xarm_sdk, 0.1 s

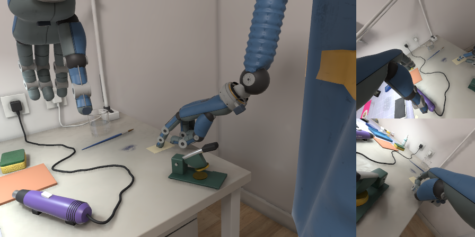R 678 -170 -6, 19 9 -98, 89 41 21, 0, tips 56 124 151, 50 175 193, 10 64 103, -18 60 95. L 636 191 265, 0 0 -100, -100 0 0, 154, tips 26 17 196, 37 -167 198, 7 -168 200, -22 -169 194. Camera 46 350 399, 75 -57 -33, -62 -78 -5
right.set_servo_cartesian([678.1, -170.5, -5.6, 167.9, 0.1, 114.9])
right.set_gripper_position(0)
right.move_thumb(55.8, 123.7, 151.0)
right.move_index(49.7, 175.5, 192.8)
right.move_middle(9.5, 64.4, 103.1)
right.move_ring(-18.5, 60.2, 94.9)
left.set_servo_cartesian([636.3, 190.7, 264.7, 179.9, 0.1, -90.0])
left.set_gripper_position(850)
left.move_thumb(26.4, 17.3, 196.4)
left.move_index(37.1, -167.1, 198.5)
left.move_middle(7.1, -167.7, 199.6)
left.move_ring(-22.1, -168.6, 193.7)

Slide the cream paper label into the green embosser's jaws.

right.set_servo_cartesian([677.3, -169.9, -9.3, 168.0, 0.0, 114.9])
right.move_thumb(55.7, 123.7, 150.9)
right.move_index(49.7, 175.3, 192.9)
right.move_middle(9.0, 64.0, 102.8)
right.move_ring(-18.5, 60.0, 95.1)
left.set_servo_cartesian([636.3, 190.6, 264.6, 179.9, 0.1, -90.0])
